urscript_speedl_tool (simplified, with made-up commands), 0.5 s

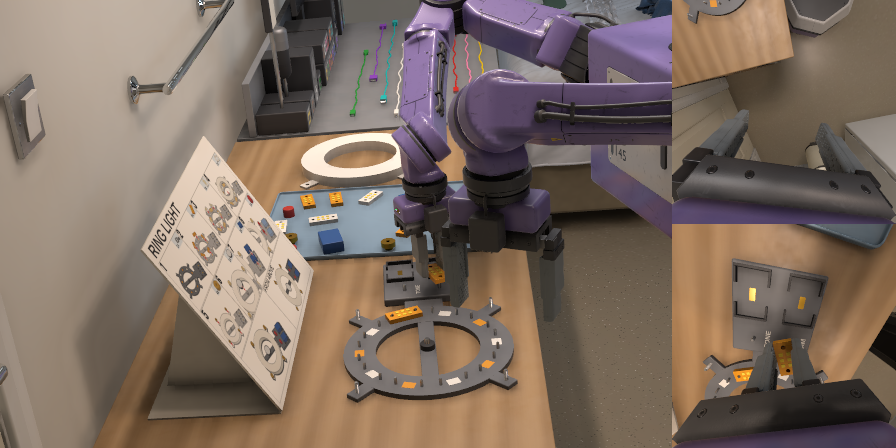R 60 814 1596, 0 100 0, 95 0 32, 23. L 113 587 1054, 0 100 0, 88 0 -48, 94. Base. Camera 868, -5 41 91, 99 12 0

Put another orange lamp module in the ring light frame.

right: speedl(in_tool([-0.178, 0.015, 0.012, 0.00, 0.00, -0.43]), a=5)
right: rq_move(209)
left: speedl(in_tool([0.000, 0.000, 0.000, 0.00, 0.00, 0.00]), a=5)
left: rq_move(0)
set_base([0.000, 0.000, 0.000])
